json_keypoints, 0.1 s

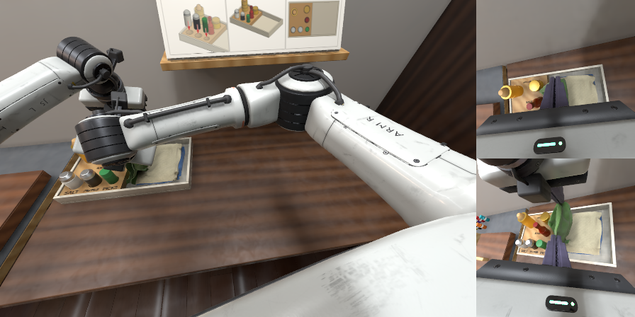R 550 162 954, 66 27 -70, -15 -87 -47, 2. L 680 144 957, 47 6 -88, -17 -97 -16, 2. Base. Head -19 49. Camera 144 -25 1306, 62 -21 -75, -32 -95 0
{"right": {"points": [470.9, 130.0, 1038.4, 551.8, 172.0, 959.6, 548.5, 152.7, 949.0]}, "left": {"points": [623.5, 136.1, 1063.0, 677.7, 133.0, 955.5, 681.4, 154.4, 959.0]}, "base": [0.0, 0.0, 0.000], "head": [-0.329, 0.850]}

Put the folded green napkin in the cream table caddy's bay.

{"right": {"points": [469.4, 121.1, 1030.0, 549.9, 159.8, 949.2, 546.5, 141.5, 939.7]}, "left": {"points": [621.9, 128.3, 1052.4, 675.9, 121.8, 945.0, 679.4, 142.3, 947.5]}, "base": [0.1, 0.1, 0.000], "head": [-0.327, 0.850]}
